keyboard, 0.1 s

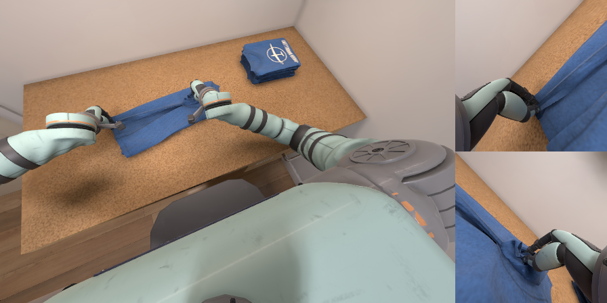R -86 471 388, -19 93 32, -39 -37 84, 0, tips 15 40 102, 18 49 107, 2 42 103. L -375 486 270, -7 99 12, 50 14 -86, 0, tips 15 -37 103, 18 -47 105, 6 -39 102. Base. Camera 1303, 6 94 34, 100 -6 0

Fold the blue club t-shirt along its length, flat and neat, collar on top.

R> f1 thumb -3 -18 10 index 1 13 7 middle 0 7 3 L> thumb -3 16 10 index 1 -12 7 middle 0 -6 3
